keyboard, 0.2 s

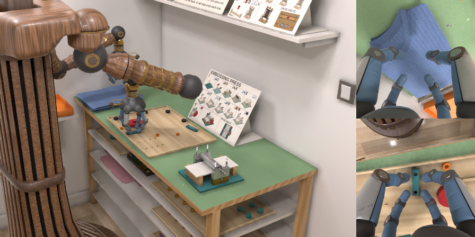R -221 995 2137, 0 100 0, 40 0 91, 44, tips 0 -32 179, 32 0 179, 0 32 179, -32 0 178. L -340 894 2620, 0 100 0, 63 0 -78, 70, tips 0 45 179, 45 0 179, 0 -45 179, -45 0 179. Base. Camera 1030, 0 40 92, 100 -1 0

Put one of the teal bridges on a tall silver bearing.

R> f12 L> x1
